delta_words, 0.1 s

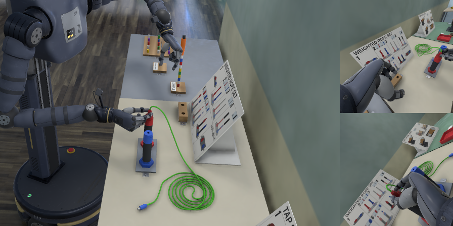R -12 844 1175, 86 0 51, 51 0 -86, 6, tips 15 33 124, 16 63 125, 7 45 63, -10 43 56, -22 42 51. L 59 781 1460, -23 88 -41, -86 1 50, 32, tips 14 -14 124, 15 -79 126, 6 -43 74, -10 -40 66, -22 -39 60. Base. Camera 1024, 5 58 81, 100 -9 0

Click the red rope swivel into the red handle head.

R right 1 up 4 tipnear 4 tipleft 7 close 1t500501500i500499500m500500500r500500500l500500500 L right 0 close 1t500500500i500500500m500500500r500500500l500500500 B500500500
